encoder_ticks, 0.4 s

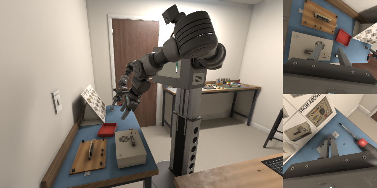R joints -11 81 -35 116 -28 -59 -36, 328 -588 57, 36 -45 -82, -79 -62 0, 8. L joints 102 24 -118 118 -37 -18 -20, 506 52 234, 28 -45 -85, -34 -87 35, 52. Torso joints 887. Base. Camera 762 638 518, -52 -81 -27, -84 54 0
1919,2965,1653,3373,1730,1379,1642,8,3207,2325,706,3390,1628,1848,1818,52,887,0,0,2048

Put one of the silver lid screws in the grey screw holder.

1930,2955,1656,3331,1742,1404,1614,0,3207,2325,706,3391,1628,1848,1818,52,887,0,0,2048
